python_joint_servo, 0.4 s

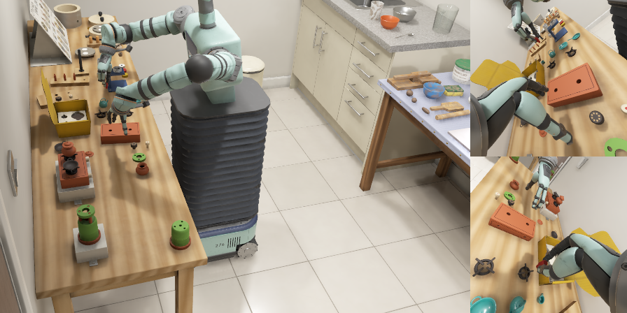R joints 67 39 -42 114 93 -97 51, 463 -15 147, 0 0 -100, 57 82 0, 2, tips 13 29 105, 13 51 106, 5 37 59. L joints -60 136 50 105 161 -38 -54, 451 252 104, -1 0 -100, -37 93 0, 81, tips 13 10 103, 18 -89 104, 3 -90 105. Torso joints 233. Base. Camera 606 1881 1164, -29 -75 -59, -95 31 7
right.servo_j([1.171, 0.675, -0.725, 1.989, 1.618, -1.693, 0.884])
right.gripper.move(0.002)
right.move_thumb(0.013, 0.029, 0.105)
right.move_index(0.013, 0.051, 0.106)
right.move_middle(0.005, 0.037, 0.059)
left.servo_j([-1.041, 2.368, 0.870, 1.825, 2.805, -0.665, -0.947])
left.gripper.move(0.081)
left.move_thumb(0.013, 0.010, 0.103)
left.move_index(0.018, -0.089, 0.104)
left.move_middle(0.003, -0.090, 0.105)
torso.move(0.233)
base.move(0.000, 0.000, 0.000)

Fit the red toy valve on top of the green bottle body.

right.servo_j([1.175, 0.671, -0.729, 1.986, 1.617, -1.695, 0.888])
right.gripper.move(0.000)
right.move_thumb(0.014, 0.033, 0.104)
right.move_index(0.014, 0.047, 0.105)
left.servo_j([-1.046, 2.364, 0.872, 1.822, 2.809, -0.669, -0.953])
base.move(0.000, 0.015, 0.000)
